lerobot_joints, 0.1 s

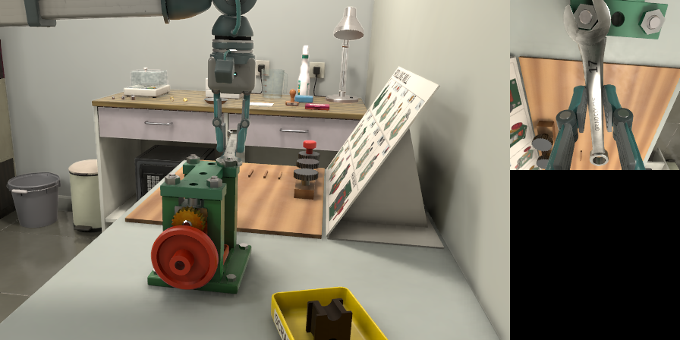R joints -13 94 153 153 0 -94 97, 793 174 162, -1 0 -100, -99 -11 1, 18. Torso joints 653. Base. Camera 931 -569 336, -13 95 -28, 99 14 3
{"j1.pos": -13.1, "j2.pos": 93.5, "j3.pos": 152.7, "j4.pos": 152.6, "j5.pos": 0.2, "j6.pos": -93.8, "j7.pos": 97.0, "grip.pos": 19, "t1.pos": 652.6, "forward.pos": 0.0, "left.pos": 0.0, "turn_left.pos": 0.0}

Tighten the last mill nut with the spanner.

{"j1.pos": -12.8, "j2.pos": 93.5, "j3.pos": 160.6, "j4.pos": 160.5, "j5.pos": 0.1, "j6.pos": -93.3, "j7.pos": 109.2, "grip.pos": 0, "t1.pos": 652.6, "forward.pos": 0.0, "left.pos": 0.0, "turn_left.pos": 0.0}
